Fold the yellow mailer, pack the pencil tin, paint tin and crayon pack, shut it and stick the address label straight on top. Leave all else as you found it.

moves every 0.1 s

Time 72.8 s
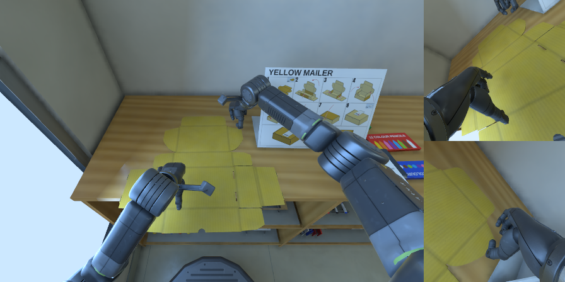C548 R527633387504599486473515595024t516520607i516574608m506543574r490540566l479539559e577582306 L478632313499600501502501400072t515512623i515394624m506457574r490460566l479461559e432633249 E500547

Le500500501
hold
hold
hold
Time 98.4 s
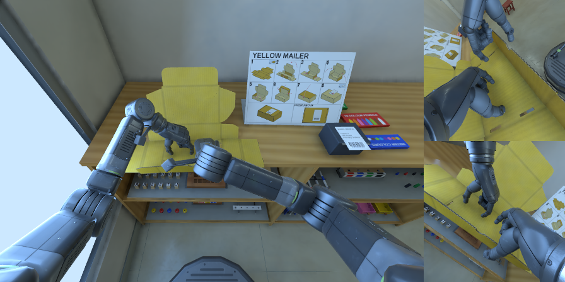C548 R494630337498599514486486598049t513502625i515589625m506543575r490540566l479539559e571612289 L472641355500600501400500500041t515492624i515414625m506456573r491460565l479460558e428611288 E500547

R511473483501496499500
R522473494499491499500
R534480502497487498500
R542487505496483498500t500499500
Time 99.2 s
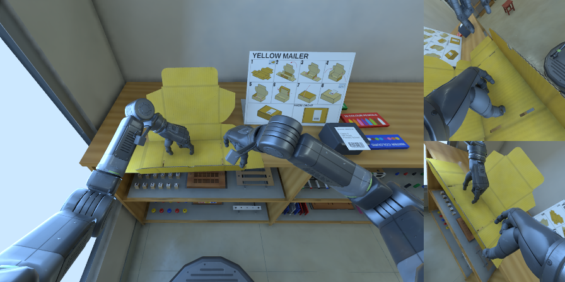C548 R520617335498600507451493587048t515503625i515590625m506543575r490540566l479539559e601600284 L472641355500600501400500500042t515492624i515414625m506456573r491460565l479460558e427612287 E500547

R545491507496481498500
R545491506496482499500
R545491506496482499500
R542492506497483498500
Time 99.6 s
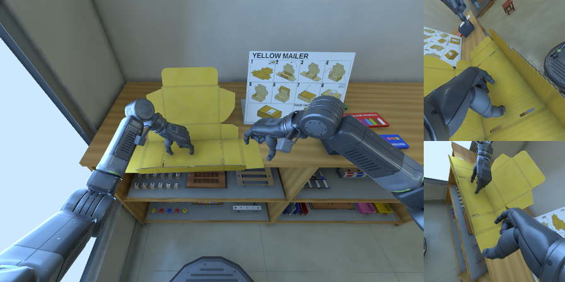C548 R538613337499600502430498572048t515503625i515590625m506543575r490540566l479539559e616590277 L472641355500600501400500500042t515492624i515414625m506456573r491460565l479460558e427612287 E500547

R527494504498488499500
hold
hold
hold
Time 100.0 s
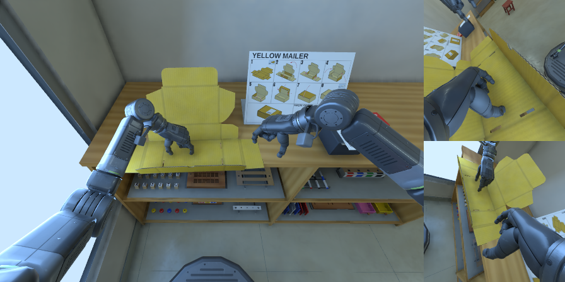C548 R546612338499600500423499564048t515503625i515590625m506543575r490540566l479539559e620587274 L472641355500600501400500500042t515492624i515415625m506456573r491460565l479460558e427612287 E500547

hold
hold
R498500501
hold
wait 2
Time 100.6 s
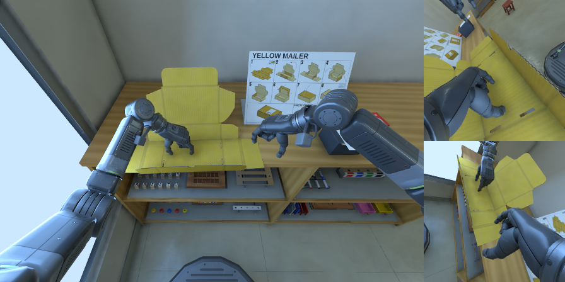C548 R545612338500600500423500564048t515503625i515590625m506543575r490540566l479539559e619587275 L472641355500600501400500500042t515492624i515415625m506456573r491460565l479460558e427612287 E500547

R499510520500495499500
R499520540500489499500
R498527552500486500500
R499526552500486500500
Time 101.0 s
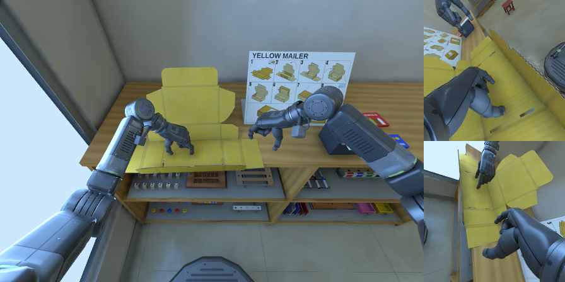C548 R545619351500600499416500555048t515503625i515590625m506543575r490540566l479539559e613589282 L472641355500600501400500500042t515492624i515414625m506456573r491460565l479460558e427612287 E500547

R498525552501488500500
R497522552501490500500
R496520554501493500500
R495517553501495499500
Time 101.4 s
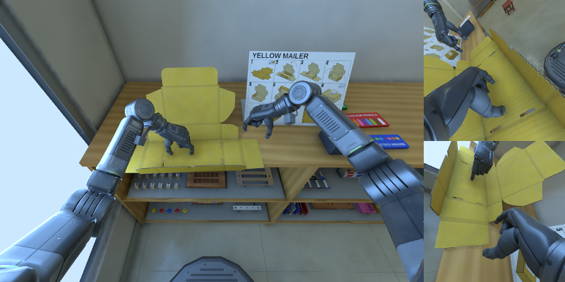C548 R545628372499600499409500542048t515503625i515590625m506543575r490540566l479539559e597589295 L472641355500600501400500500042t515492624i515414625m506456573r491460565l479460558e427612287 E500547

R486516544501495499500
R478514531501495499500
R478510505501496499500
R484506480
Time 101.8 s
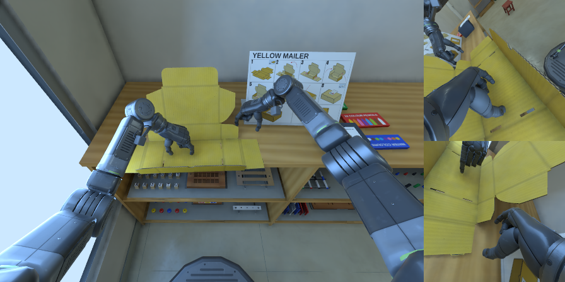C548 R538634384500600499407500536048t515503625i515590625m506543575r490540566l479539559e580585304 L472641355500600501400500500042t516492624i516414625m506456573r491460565l479460558e428611287 E500547

R490499462501504500500e538522475
R491491457501510500500
R487488460500515500500 L498510497
R481488466500518501500i501501500
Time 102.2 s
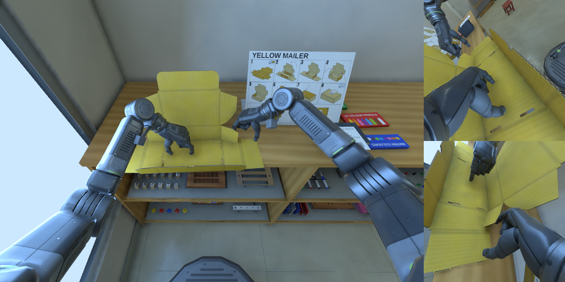C548 R535633371501600500410500544048t515503625i514589625m506543575r490540566l479539559e595592294 L472641355500600501400500500042t516492624i515414625m506456573r491460565l479460558e427612287 E500547

R478490474499519501500
R478493479499520500500
R477495483499520500500
R475495486500520500500i501501500
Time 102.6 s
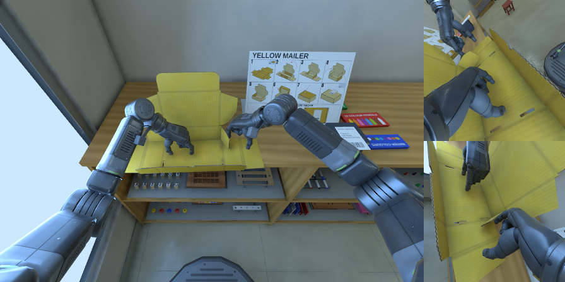C548 R526629360501600500428501569048t515503625i515590625m506543575r490540566l479539559e598596290 L472641355500600501400500500042t515492624i515414625m506456573r491460565l479460558e427612287 E500547

R469496490500519501500
R463498494500518500500
R458503501500518500500i500501500
R457506508500517500500
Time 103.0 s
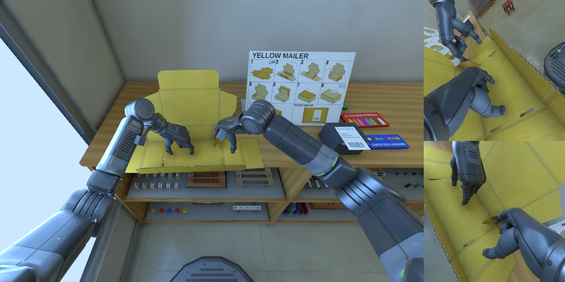C548 R512629357500600500448500585048t515503625i515590625m506543575r490540566l479539559e588600293 L472641355500600501400500500042t515492624i515414625m506456573r491460565l479460558e427612287 E500547

R470505508500512500500i500502500
R486502504
Ri500501500
hold
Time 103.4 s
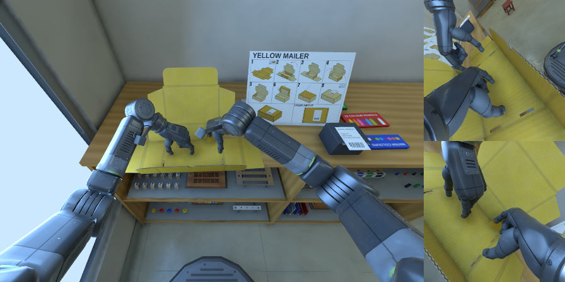C548 R505630359500600500457500590049t515503625i515591625m506543575r490540566l479539559e580601296 L472641355500600501400500500042t515492624i515414625m506456573r491460565l479460558e428612287 E500547

hold
hold
hold
R502499500500499500500
R516496496500493500500i500499500
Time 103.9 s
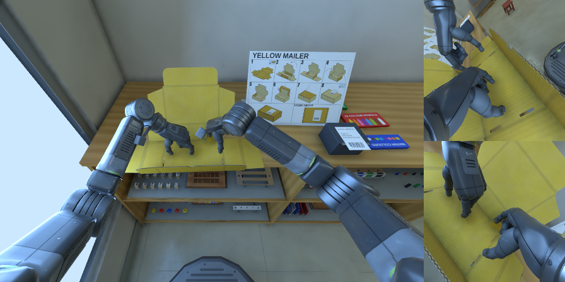C548 R505630359500600500457500590049t515503625i515591625m506543575r490540566l479539559e580601296 L472641355500600501400500500042t515492624i515414625m506456573r491460565l479460558e428612287 E500547

R532494492500487500500
R540495494500483500500
R539497500500482500500
R532500506499482500500
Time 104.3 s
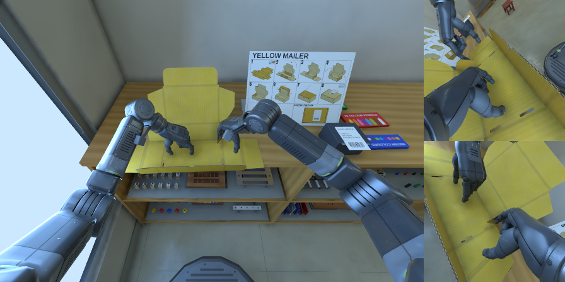C548 R519629357500600500439500579048t515503625i515590625m506543575r490540566l479539559e593598291 L472641355500600501400500500042t515492624i515414625m506456573r491460565l479460558e427612287 E500547

R528502508499482500500
R529505498e523492489
R532508483
R534511469500502500500
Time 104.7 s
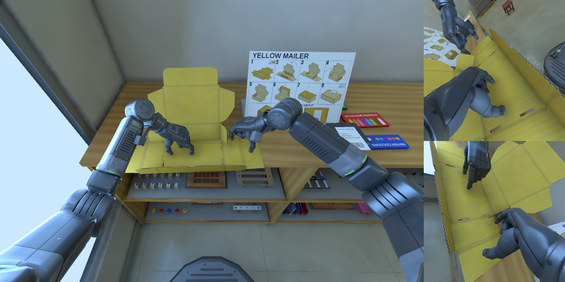C548 R530630357500600500427500568048t515503625i515590625m506543575r490540566l479539559e603595286 L472641355500600501400500500042t516492624i515414625m506456573r491460565l479460558e428612287 E500547

R534511466500504500500
R523507476
R509503490500502500500
hold
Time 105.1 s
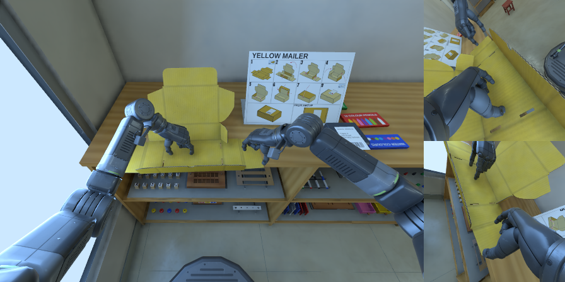C548 R541634347500600501430499571048t515503625i515590625m506543575r490540566l479539559e613595276 L472641355500600501400500500042t515492624i515414625m506456573r491460565l479460558e427612288 E500547

hold
hold
R502499479
R504499457499501500500
